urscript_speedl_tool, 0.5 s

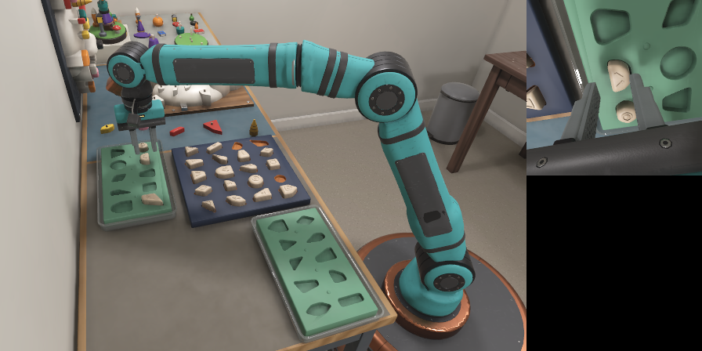R -269 600 821, 0 100 0, -93 0 -36, 32. Base. Camera 673, 4 64 77, 100 -6 0

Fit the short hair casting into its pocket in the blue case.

speedl(in_tool([0.000, 0.000, 0.016, 0.00, 0.00, 0.01]), a=5)
rq_move(180)
set_base([0.000, 0.000, 0.000])
